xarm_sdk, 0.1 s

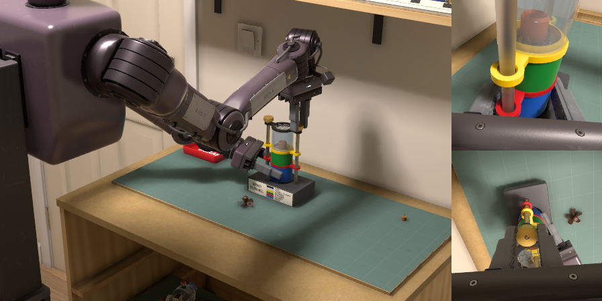R 658 -151 215, 0 0 -100, -100 7 0, 24. L 656 -101 78, 36 -88 -31, -93 -37 0, 54. Base. Camera -755 -1176 910, 68 61 -40, 67 -74 0
right.set_servo_cartesian([658.5, -150.7, 215.3, -179.9, 0.1, -93.8])
right.set_gripper_position(183)
left.set_servo_cartesian([655.8, -100.7, 78.4, 179.9, -72.0, -67.9])
left.set_gripper_position(420)
base.move(0.0, 0.0, 0.0)

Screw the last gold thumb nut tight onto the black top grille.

right.set_servo_cartesian([658.7, -149.2, 215.5, -179.9, 0.1, -119.0])
right.set_gripper_position(113)
left.set_servo_cartesian([656.2, -101.0, 77.7, 179.4, -71.9, -67.5])
left.set_gripper_position(344)
